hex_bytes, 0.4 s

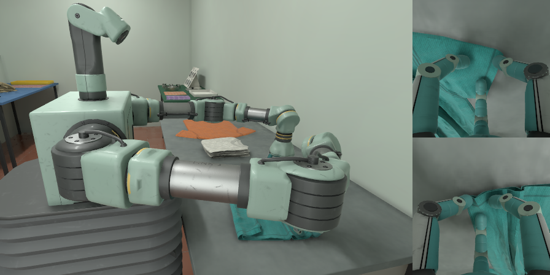R 289 457 566, 0 100 0, -85 0 53, 26, tips 0 -23 146, 18 10 146, -18 10 146. L 297 454 879, -1 100 0, 90 1 44, 38, tips 0 27 147, 24 -14 147, -23 -14 147. Base. Camera 473, 1 32 95, 100 -2 0

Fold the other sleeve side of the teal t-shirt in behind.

800800800800800800CDA8008008008008008008008008008077FF821800800800CA78007B87FC7AF8317E386283B7EF800800800
